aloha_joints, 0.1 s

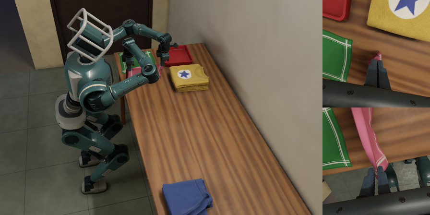R joints 108 -3 -85 102 -74 83 107, 286 126 146, 1 12 -99, -4 -99 -12, 8. L joints 103 24 -89 82 -84 105 56, 505 125 151, 0 15 -99, -2 -99 -15, 1. Torso joints 253. Base. Camera 15 -1431 1384, 22 67 -71, 96 -26 5
[1.791, 0.421, -1.550, 1.428, -1.461, 1.835, 0.984, 0.01, 1.892, -0.047, -1.492, 1.774, -1.289, 1.450, 1.873, 0.07, 0.253, 0.000, 0.000, 0.000]

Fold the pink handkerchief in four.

[1.792, 0.421, -1.551, 1.427, -1.465, 1.832, 0.982, 0.00, 1.891, -0.047, -1.492, 1.776, -1.287, 1.449, 1.871, 0.04, 0.253, 0.000, 0.000, 0.000]
